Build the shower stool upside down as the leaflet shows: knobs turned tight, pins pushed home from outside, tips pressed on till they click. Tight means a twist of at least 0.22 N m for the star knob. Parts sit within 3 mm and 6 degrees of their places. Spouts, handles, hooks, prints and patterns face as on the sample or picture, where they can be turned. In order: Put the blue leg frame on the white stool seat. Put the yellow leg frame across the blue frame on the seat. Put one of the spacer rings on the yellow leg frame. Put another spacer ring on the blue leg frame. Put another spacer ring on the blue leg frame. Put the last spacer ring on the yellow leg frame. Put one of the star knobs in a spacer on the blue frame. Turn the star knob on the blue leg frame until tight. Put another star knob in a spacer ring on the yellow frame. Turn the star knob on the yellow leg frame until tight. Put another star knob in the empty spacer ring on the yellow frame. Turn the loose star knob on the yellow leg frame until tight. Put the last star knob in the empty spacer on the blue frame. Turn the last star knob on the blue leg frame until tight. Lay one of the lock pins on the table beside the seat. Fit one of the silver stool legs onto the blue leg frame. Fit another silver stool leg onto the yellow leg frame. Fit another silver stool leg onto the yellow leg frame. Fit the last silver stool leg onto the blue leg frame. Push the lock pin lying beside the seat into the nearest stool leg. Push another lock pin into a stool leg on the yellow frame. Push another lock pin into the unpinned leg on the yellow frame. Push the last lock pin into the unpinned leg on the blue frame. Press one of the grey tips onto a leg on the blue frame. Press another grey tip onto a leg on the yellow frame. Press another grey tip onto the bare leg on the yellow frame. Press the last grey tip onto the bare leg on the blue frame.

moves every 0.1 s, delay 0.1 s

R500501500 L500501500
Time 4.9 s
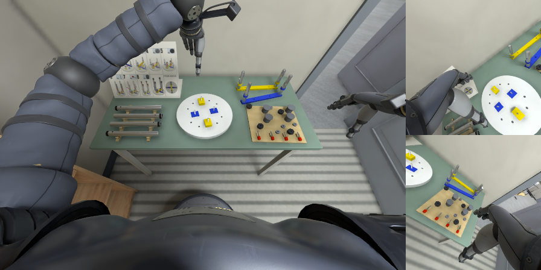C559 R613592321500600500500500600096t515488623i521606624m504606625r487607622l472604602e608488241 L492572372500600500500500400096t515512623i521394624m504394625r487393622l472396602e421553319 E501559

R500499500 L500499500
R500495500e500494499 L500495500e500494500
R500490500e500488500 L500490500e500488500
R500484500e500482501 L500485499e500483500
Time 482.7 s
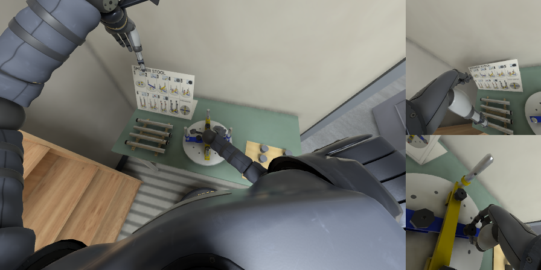C562 R518688345516598494536499593011t505529623i517567624m507544564r490542557l478541552e560631268 L443571361500600500535500406096t515512623i521394624m504394625r487393622l472396602e396552287 E480562

Ri500502500
Rt501499499
Rt501499499
Rt502500499i500498500
Ri500496500
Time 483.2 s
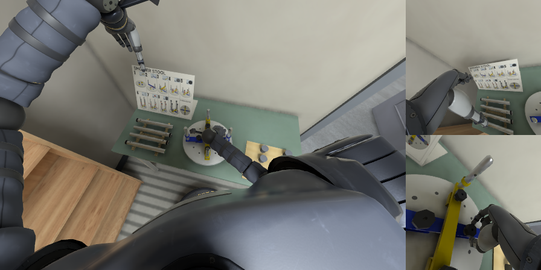C562 R518688345516599494536500593016t505526622i516570624m507544564r490542558l478541552e559631268 L443571361500600500535500406096t515512623i521394624m504394625r487393622l472396602e396552287 E480562

Ri500495500
Rt510497502i499503501m499500510r500499508l501498507
Rt509502502i499500500m499500509r500499507l501498506
R500501500500498500500t504503501i500499500m500500503r500500502l500500502
R500501500500493500500t494502499m501499495r500502497l500500498
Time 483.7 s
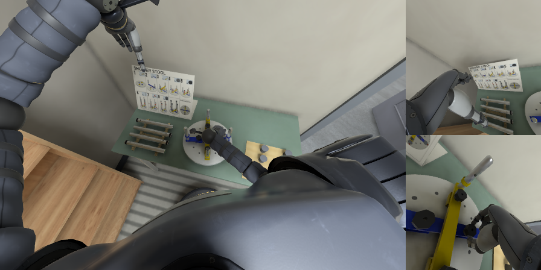C562 R518688345516599494536500593017t513525624i516570625m506543572r490541564l479540558e560631268 L443571361500600500535500406096t515512623i521394624m504394625r487393622l472396602e396552287 E480562

R500502500500488500500t493501498i501499500l500500498
R501502500500484500500m500501495r500500498l500500498
R501501499500482500500m500501497r500500498
R500501499500481500500
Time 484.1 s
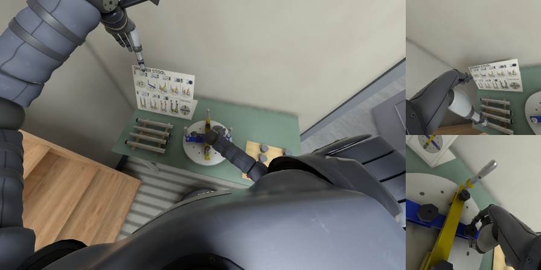C562 R518688345517598497517500599016t506525622i517569625m507543566r490542561l478540555e567630268 L443571361500600500535500406096t515512623i521394624m504394625r487393622l472396602e396552287 E480562

R500501499500482500500r500500498l500501498e524492506
R500501499500486500500
R500501500500490500500
Ri500498499
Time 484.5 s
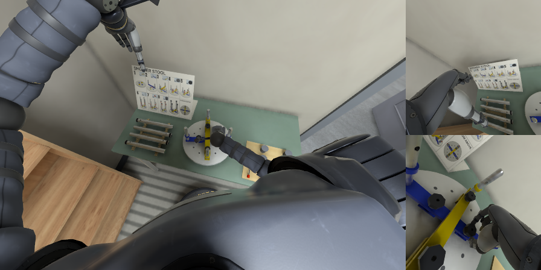C562 R518688345518598502494499600016t506526622i516570625m507544565r490542558l478541553e575627271 L443571361500600500535500406096t515512623i521394624m504394625r487393622l472396602e396552287 E480562

hold
hold
Rt509501503i499503501m499500510r500498508l501498507
hold
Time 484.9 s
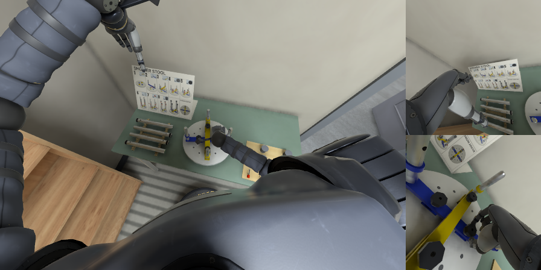C562 R518688345518598502491500600016t508526623i516570625m507543567r491541560l478540554e575627271 L443571361500600500535500406096t515512623i521394624m504394625r487393622l472396602e396552287 E480562

Rt507502502i499503501
Rt503503499i500496499m500501502r499500501l500500501
Rt503509498i501489498m500500497r499501498l500500498
Rt503515496i502484496r500500497
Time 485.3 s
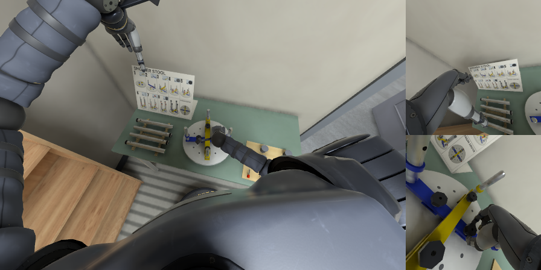C562 R518688345518598502491500600016t514526624i516570625m506544573r490540565l479539559e575627271 L443571361500600500535500406096t515512623i521394624m504394625r487393622l472396602e396552287 E480562

Rt502513496i501488497m500500497r500500497l501500497
Rt502514496i501488497m500500497r500500497
Rt502515496i501487497m500500497r500500497l501501497
Rt503517496i502486497m500500497r500500497
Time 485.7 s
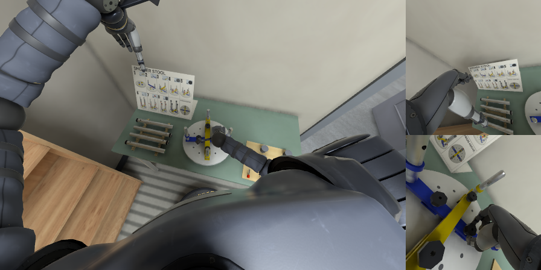C562 R518688345518598502491500600014t514527624i515568625m506543569r490540561l479539556e575627271 L443571361500600500535500406096t515512623i521394624m504394625r487393622l472396602e396552287 E480562

Rm500500497r500500497l500500498
Rm500500497r500501497l500500498
hold
Rm500500497r500501498l500501498
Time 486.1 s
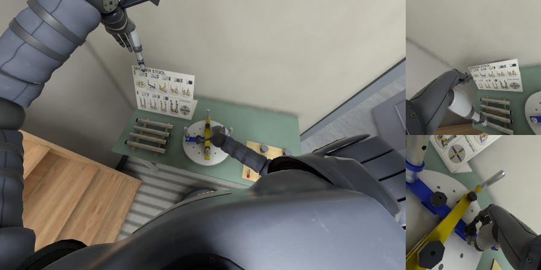C562 R518688345518598502492499600014t514527624i516568625m506543565r490540558l479540553e575627271 L443571361500600500535500406096t515512623i521394624m504394625r487393622l472396602e396552287 E480562

hold
hold
Rm500501499r500501499l500501499
hold
hold
Rm500501500r499502499
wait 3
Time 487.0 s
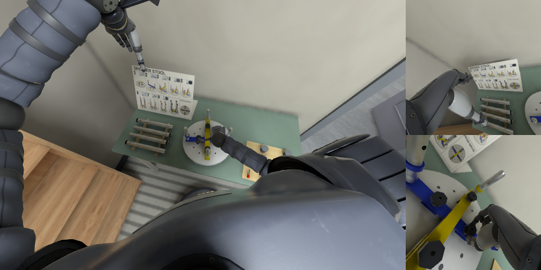C562 R518688345518598502492499600015t514527624i516568625m506545563r490543556l478542551e575627271 L443571361500600500535500406096t515512623i521394624m504394625r487393622l472396602e396552287 E480562

Rt501512497i501488497m500500501r500500501l500500501
Rt500498500i500502500m500500502r500499502
Rt499495500i502505500m500499503r500499502l500499502
Rt494497500i507503500r500499502l501499502
Rt487502500i513498500m500500502r500500502l501499502
Rt484508500i515493500m500500502r500500502
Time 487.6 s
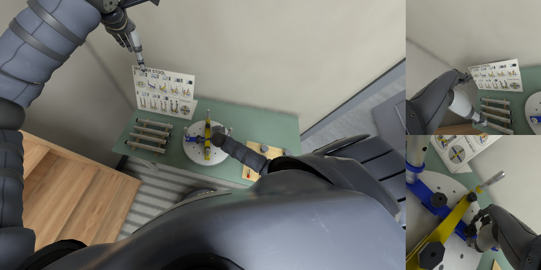C562 R518688345518598502491499600020t507523624i523571625m506544566r490542559l478541553e575627271 L443571361500600500535500406096t515512623i521394624m504394625r487393622l472396602e396552287 E480562

Rt487510500i511491500l500500501
Rt497511500i503490499m500500502r500500501l500500501
Rt509515499i495486497r500500501
Rt514517498i490483495l501500501
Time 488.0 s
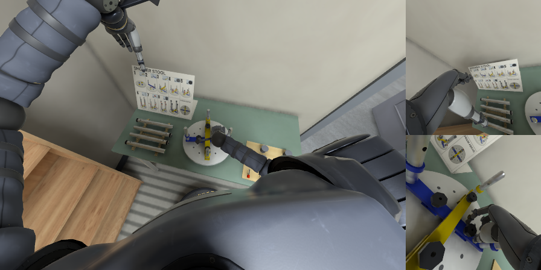C562 R518688345518598502491499600004t497534624i533562625m506545568r490542560l478540555e575627271 L443571361500600500535500406096t515512623i521394624m504394625r487393622l472396602e396552287 E480562

Rt517511500i491486496
Rr500500501
Rt516510499i492486495m500500501
hold
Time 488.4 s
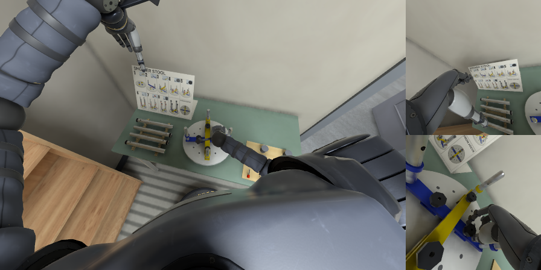C562 R518688345518598502491499600004t500534625i531563626m506545569r490542561l479540555e575627271 L443571361500600500535500406096t515512623i521394624m504394625r487393622l472396602e396552287 E480562

Rt516511497i492485494
Rt516511497i492485494
Rt517512497l500500501
Rt516512497i494486494
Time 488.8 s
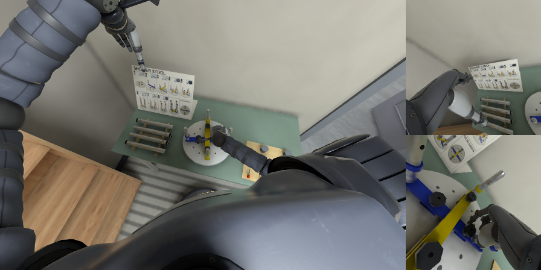C562 R518688345517598502491499600006t501534623i525564625m506545569r490542561l479540556e575627270 L443571361500600500535500406096t515512623i521394624m504394625r487393622l472396602e396552287 E480562

hold
Rt506494501i498503500
Rt505491501i500505500
Rt504490501i501506500
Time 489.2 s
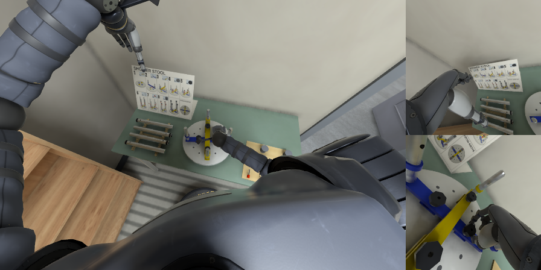C562 R518688345517598502491499600012t503529623i522568625m506545569r490542562l478540556e575627271 L443571361500600500535500406096t515512623i521394624m504394625r487393622l472396602e396552287 E480562

Rt500496501i503503500
Rt494501500i507499500
Rt490506500i509494500
R500501500t491508500i509493500
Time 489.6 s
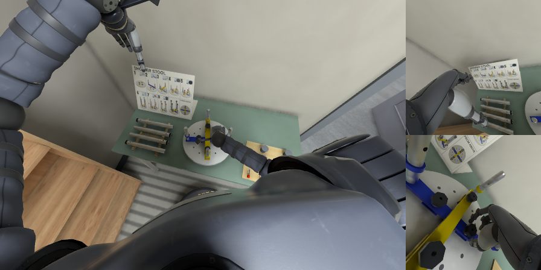C562 R518688345518598502491500600015t500527624i529569625m506545569r490542562l478540556e575627271 L443571361500600500535500406096t515512623i521394624m504394625r487393622l472396602e396552287 E480562

Rt497508500i504492499
Rt506512500i496489498
Rt513516499i490484496
Rt514516498i489483495
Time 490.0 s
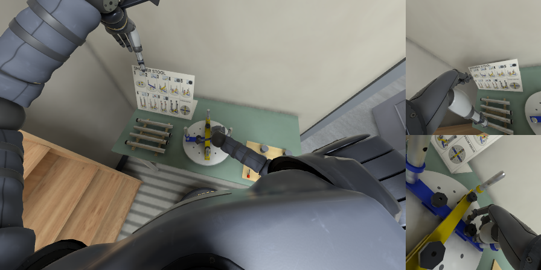C562 R518688345518598502491499600003t497535624i532562625m506545569r490542562l478540556e575627271 L443571361500600500535500406096t515512623i521394624m504394625r487393622l472396602e396552287 E480562

Rt517510500i492486496
Rt517509500i493487495
hold
Rt516510499i492486495
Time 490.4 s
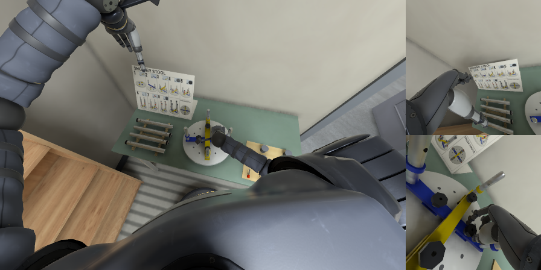C562 R518688345517598502491499600004t498534624i531563626m506545569r490542562l478540556e575627271 L443571361500600500535500406096t515512623i521394624m504394625r487393622l472396602e396552287 E480562

Rt516511498
Rt517511498i492486494
hold
Ri493486494
